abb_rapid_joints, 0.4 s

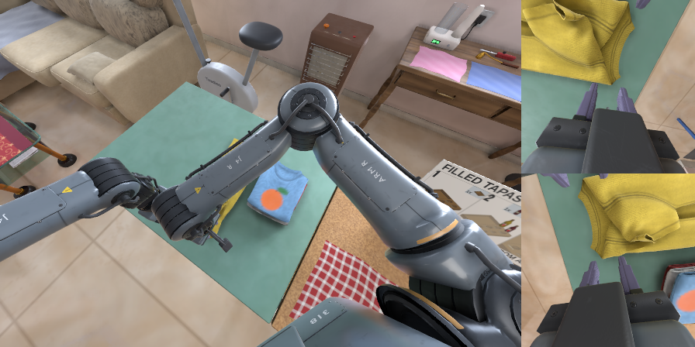R joints 96 -2 -104 102 -72 -3 157, 367 85 887, 9 6 -99, 59 -81 0, 38. L joints 109 29 -126 103 -60 13 17, 473 171 887, -5 -3 -100, -58 81 0, 38. Torso joints 378. Camera 214 -28 1490, 38 -20 -90, -46 -89 0
T_ROB_R: MoveAbsJ [95.7,-1.7,-104.4,102.2,-72.3,-3.3,157.2], vmax, fine, tool0;
T_ROB_R: g_MoveTo 37.7;
T_ROB_L: MoveAbsJ [109.1,29.2,-126.3,103.2,-59.7,13.3,17.3], vmax, fine, tool0;
T_ROB_L: g_MoveTo 38.2;
Set_torso [378.2];

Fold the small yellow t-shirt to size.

T_ROB_R: MoveAbsJ [95.5,-2.3,-104.2,101.9,-72.5,-3.4,158.0], vmax, fine, tool0;
T_ROB_L: MoveAbsJ [109.1,29.2,-126.3,103.3,-59.7,13.3,17.4], vmax, fine, tool0;
